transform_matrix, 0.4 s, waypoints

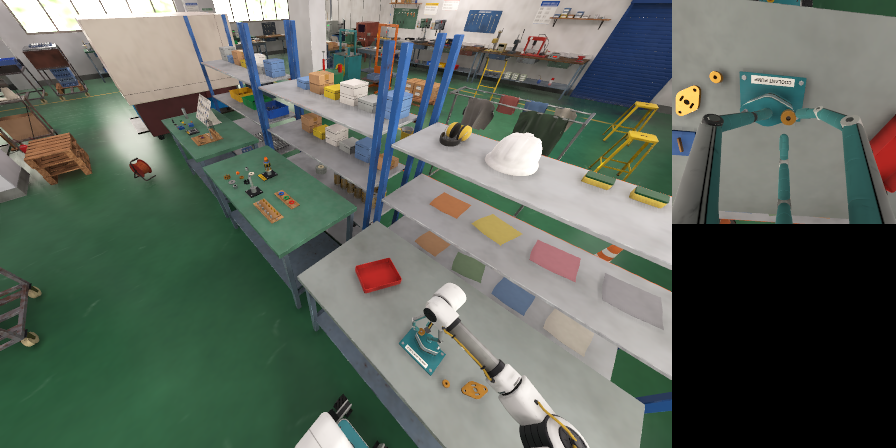R 545 38 999, -1 0 -100, 47 88 -1, 42, tips 0 -28 200, 24 14 200, -24 14 199. Base. Camera 38 53 1987, 50 50 -71, 71 -71 0
matrix: -0.882 0.471 -0.007 0.545 0.471 0.882 -0.003 0.038 0.004 -0.006 -1.000 0.999; gripper: 0.042; thumb: 0.000 -0.028 0.200; index: 0.024 0.014 0.200; middle: -0.024 0.014 0.199
base: 0.000 0.000 0.000

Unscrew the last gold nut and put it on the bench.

matrix: -0.839 0.544 0.002 0.549 0.544 0.839 -0.002 0.047 -0.003 0.000 -1.000 0.967; gripper: 0.034; thumb: 0.000 -0.021 0.200; index: 0.019 0.011 0.199; middle: -0.019 0.011 0.199
